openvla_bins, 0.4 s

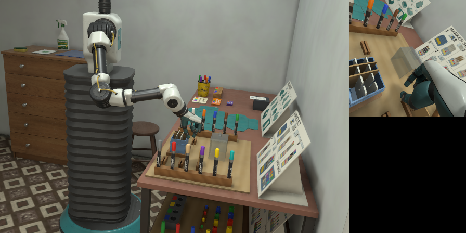R 76 87 1602, -1 93 36, 91 -15 39, 4, tips 16 33 124, 16 61 125, 7 44 74, -10 40 66, -21 39 60. Base. Camera 731, 7 -94 -32

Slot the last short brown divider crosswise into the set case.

140 138 107 124 182 147 10 128 128 128 128 128 128 128 128 128 128 128 128 128 128 128 128 128 128
